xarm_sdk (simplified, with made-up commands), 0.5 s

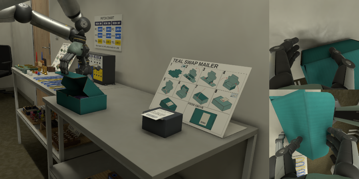R 550 2 183, -24 0 -97, -97 -6 24, 70, tips 0 -44 145, 23 45 147, 0 44 147, -23 44 147. L 684 79 58, 6 -23 -97, -17 -96 22, 87, tips 0 53 145, 23 -51 147, 0 -51 147, -23 -51 147. Base. Camera 19 -1036 367, 65 72 -22, 75 -66 4
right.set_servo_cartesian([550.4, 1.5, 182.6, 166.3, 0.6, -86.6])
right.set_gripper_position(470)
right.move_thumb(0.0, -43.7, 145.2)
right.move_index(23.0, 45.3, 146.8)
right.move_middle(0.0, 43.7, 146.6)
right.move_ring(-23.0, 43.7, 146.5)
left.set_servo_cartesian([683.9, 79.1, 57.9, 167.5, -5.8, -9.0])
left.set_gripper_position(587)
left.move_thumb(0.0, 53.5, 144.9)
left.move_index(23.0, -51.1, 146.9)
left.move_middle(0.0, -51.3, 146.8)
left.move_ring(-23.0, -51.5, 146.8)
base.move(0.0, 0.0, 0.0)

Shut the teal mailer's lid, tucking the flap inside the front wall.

right.set_servo_cartesian([552.4, 0.8, 184.1, 166.4, 0.6, -86.6])
right.set_gripper_position(375)
right.move_thumb(0.0, -37.5, 145.3)
right.move_index(23.0, 37.5, 146.8)
right.move_middle(0.0, 36.0, 146.6)
right.move_ring(-23.0, 35.9, 146.5)
left.set_servo_cartesian([683.8, 79.1, 58.0, 167.5, -5.8, -9.0])
left.move_thumb(0.0, 53.4, 144.9)
left.move_index(23.0, -51.3, 146.8)
left.move_middle(0.0, -50.9, 146.8)
left.move_ring(-23.0, -51.8, 146.8)
base.move(0.0, -0.1, 0.0)
